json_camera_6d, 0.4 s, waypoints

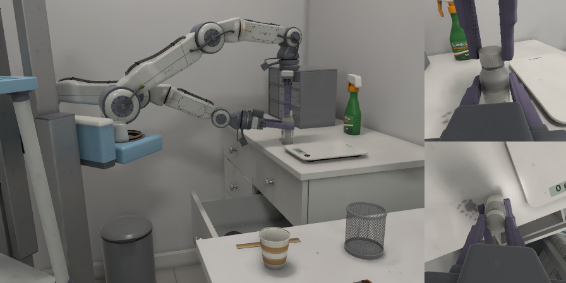R 262 -109 1334, 3 97 25, -29 24 -93, 29. L 271 -56 1347, 99 12 5, 2 25 -97, 40. Camera 692, -3 -97 -24
{"right": {"position": [0.262, -0.109, 1.334], "rotation": [0.957, 0.045, -0.286, -0.288, 0.244, -0.926], "gripper": 0.029}, "left": {"position": [0.271, -0.056, 1.347], "rotation": [0.126, -0.962, -0.241, 0.022, 0.246, -0.969], "gripper": 0.040}}

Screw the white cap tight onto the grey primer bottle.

{"right": {"position": [0.264, -0.107, 1.334], "rotation": [0.325, 0.222, -0.919, -0.945, 0.109, -0.308], "gripper": 0.020}, "left": {"position": [0.271, -0.056, 1.347], "rotation": [0.126, -0.962, -0.242, 0.022, 0.247, -0.969], "gripper": 0.030}}
